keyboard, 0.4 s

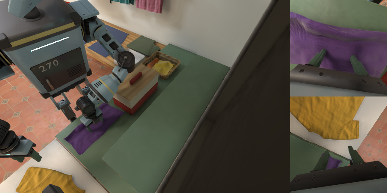R -469 635 179, 1 100 -8, -100 1 -4, 61. L -290 804 426, 0 100 0, 61 0 79, 78. Base. Camera 817, 1 78 63, 100 -1 0

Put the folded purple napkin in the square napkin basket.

L> x6
